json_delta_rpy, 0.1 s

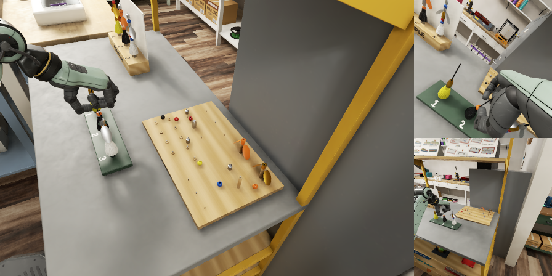R 551 42 102, 2 0 -100, 99 -16 2, 10, tips 22 36 129, 24 77 131, 8 52 89, -14 49 79. Base. Camera 408 -552 570, 48 51 -72, 77 -64 6

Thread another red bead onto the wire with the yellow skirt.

{"arm": {"position": {"x": -0.6, "y": -0.3, "z": 21.1}}}
